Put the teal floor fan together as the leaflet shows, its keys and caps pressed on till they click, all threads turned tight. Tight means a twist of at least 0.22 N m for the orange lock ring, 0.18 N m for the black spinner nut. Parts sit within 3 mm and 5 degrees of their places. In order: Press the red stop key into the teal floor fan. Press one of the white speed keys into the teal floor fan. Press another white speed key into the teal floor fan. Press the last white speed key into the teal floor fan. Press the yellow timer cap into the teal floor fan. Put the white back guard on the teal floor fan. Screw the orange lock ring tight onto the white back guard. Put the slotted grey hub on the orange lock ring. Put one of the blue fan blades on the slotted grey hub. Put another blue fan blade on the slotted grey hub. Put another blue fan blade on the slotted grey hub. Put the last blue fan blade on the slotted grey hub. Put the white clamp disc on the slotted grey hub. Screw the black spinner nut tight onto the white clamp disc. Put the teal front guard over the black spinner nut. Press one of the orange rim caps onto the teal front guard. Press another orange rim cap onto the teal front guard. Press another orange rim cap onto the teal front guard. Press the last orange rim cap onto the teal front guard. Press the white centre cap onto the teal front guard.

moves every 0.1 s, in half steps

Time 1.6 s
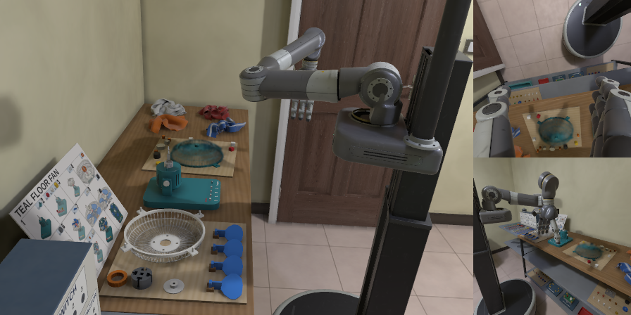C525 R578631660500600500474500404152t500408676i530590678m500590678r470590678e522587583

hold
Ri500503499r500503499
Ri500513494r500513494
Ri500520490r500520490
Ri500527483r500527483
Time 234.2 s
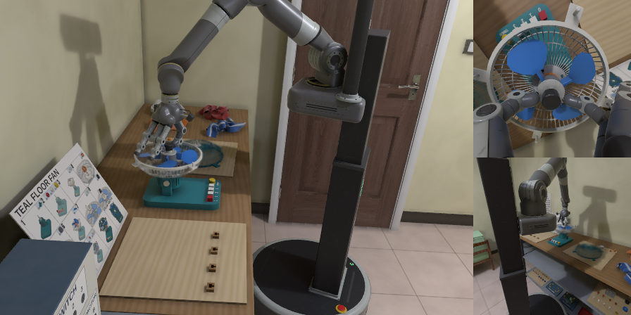C525 R447653589497600495457494410041t500466658i530622659m500531660r470625657e516517623

R503500501500394500500
R503500501500394500500
R501500502499394498500
R500500500499396498500
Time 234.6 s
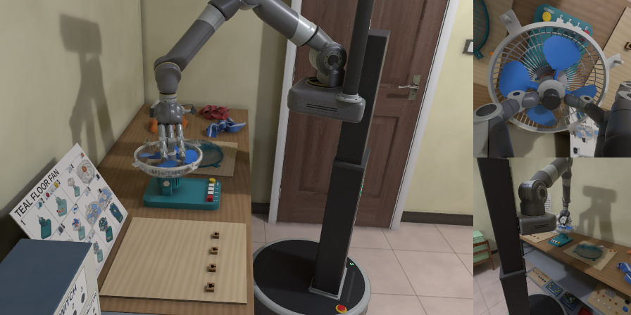C525 R447653589502600494538494408041t500466658i530622659m500531660r470625657e511520632

R501500502500398500500
R503500501500400500500
R500500500500400500500
R501502502500400500500
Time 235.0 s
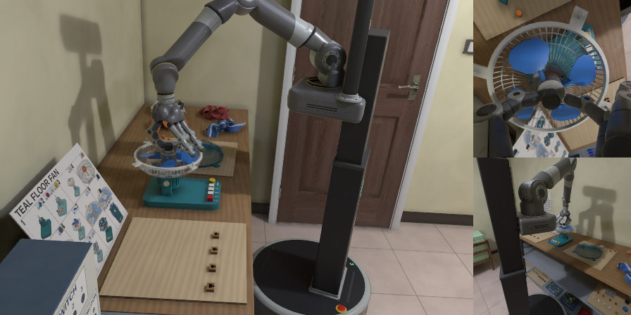C525 R448653589505600498592494462041t500466658i530622659m500531660r470625657e508524638

R501500502500400500500
R501500502500414500500
R500500500500434500500
R500500500500460500500
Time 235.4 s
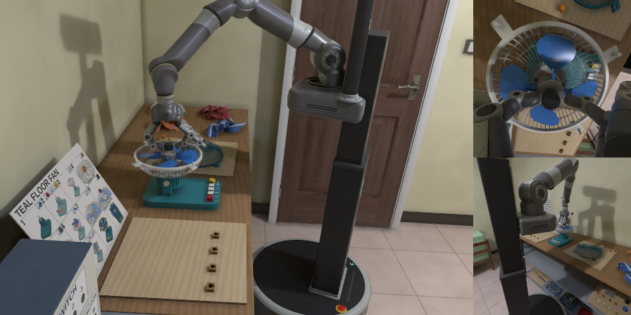C525 R448653589506600501598494521041t500466658i530622659m500531660r470625657e506527641

hold
hold
Rt500503500i500502498m500498500
R500500500t500511500m500490500
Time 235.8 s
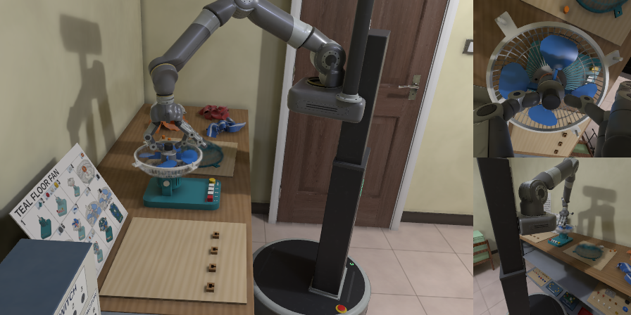C525 R448653589506600501597494524039t500468658i530622659m500530660r470625657e506527641

Rt500513500m500488500
Rt500501499m500499499
Rt500502497i500501499m500496496r500496503
Rt500507494i500498502m500486491r500493506
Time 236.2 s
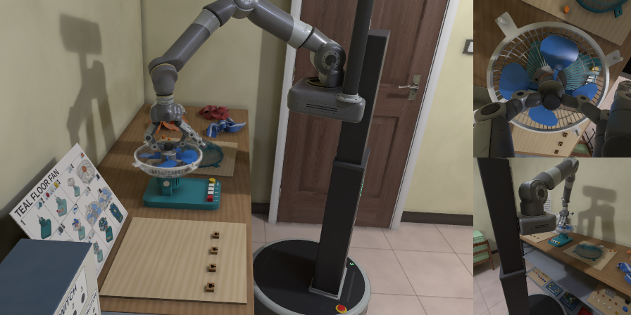C525 R448653589506600501597494523028t500472658i530621661m500524658r470622659e506527641

Rt500513493i500494504m500479489r500492506
R502498499500518500500i500492506m500482491r500492506
R502498499500544500500t500515494i500492506m500479491r500492506
R502498499500568500500i500492505r500492505
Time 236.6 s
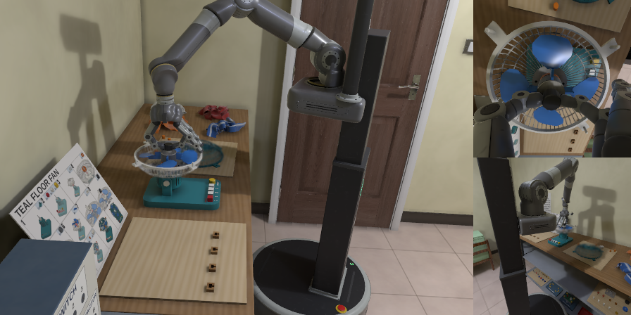C525 R448653589506600500600494500025t500474657i530612667m500522658r470613666e506527640

R502498499500590500500t500516493i500492505m500479490r500492505
R502498499500600500500i500493504r500492505
R502498499500602500500i500492504r500492505e513482476
R502500499499602498500i500493504r500492505
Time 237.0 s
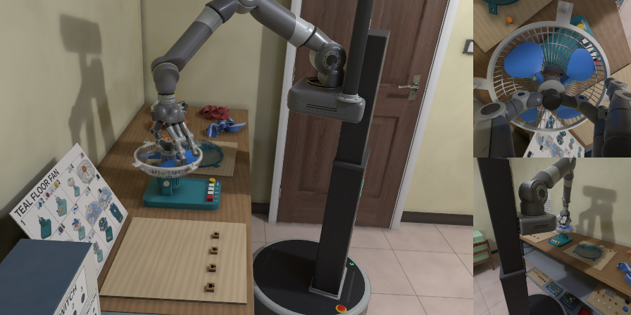C525 R448653589504600496572494431024t500474657i530602673m500522659r470603672e509523637

R501498497499602498500i500494503r500492504
R499500498499602498500i500495502
R499500498500600500500
R499500498500602500500i500497501r500497501
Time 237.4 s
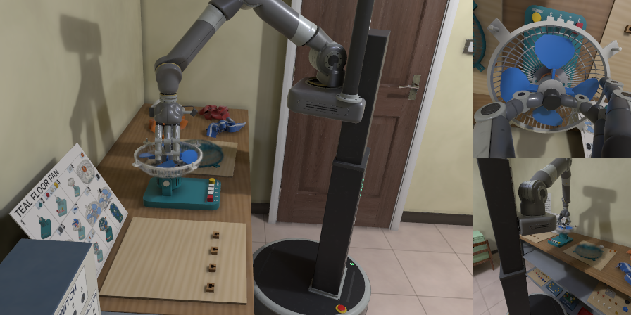C525 R447653589500600494501494400024t500474657i530596676m500522659r470596676e512520631

R499500498499604498500
R499500498499606498500
R499500498500606500500
R498500501500606500500e523492445
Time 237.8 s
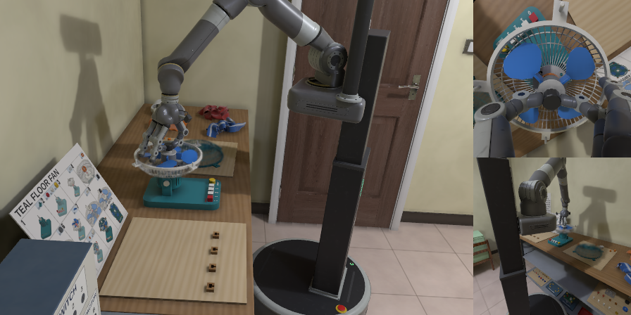C525 R447653589496600496427494432024t500474657i530595676m500522659r470594676e516517622

R498500501500608500500
R498500501500606500500
R498500501501606502500
R498500501501608502500
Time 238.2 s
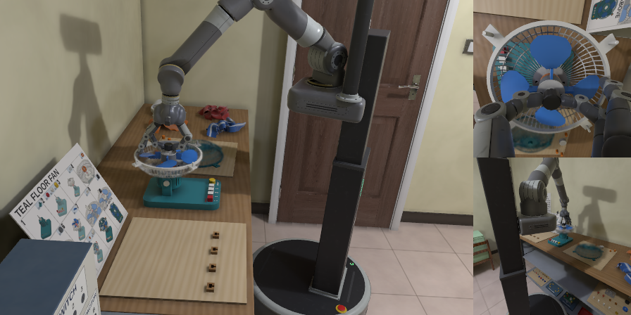C525 R447653589495600500401495509024t500474657i530595676m500522659r470594676e521517609

R499500503500606500500
R499500503500606500500
R499500503500606500500
R501500502501606502500
